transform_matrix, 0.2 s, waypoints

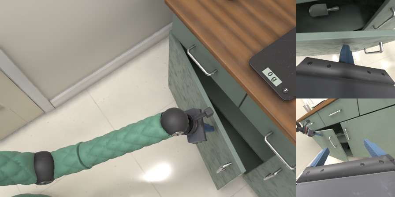R 648 -509 618, 91 39 -14, 38 -92 -12, 110. L 907 -100 573, 57 -28 -77, -48 -87 -4, 0. Camera 583 -272 1706, 18 33 -93, 81 -58 -5
right matrix: 0.171 0.379 0.909 0.648 -0.058 -0.917 0.393 -0.509 0.983 -0.120 -0.135 0.618; gripper: 0.110
left matrix: 0.661 -0.484 0.574 0.907 -0.398 -0.874 -0.278 -0.100 0.636 -0.044 -0.770 0.573; gripper: 0.000

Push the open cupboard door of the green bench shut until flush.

right matrix: 0.170 0.380 0.909 0.648 -0.057 -0.917 0.394 -0.509 0.984 -0.119 -0.134 0.619
left matrix: 0.647 -0.472 0.598 0.945 -0.388 -0.880 -0.275 -0.107 0.656 -0.054 -0.753 0.573
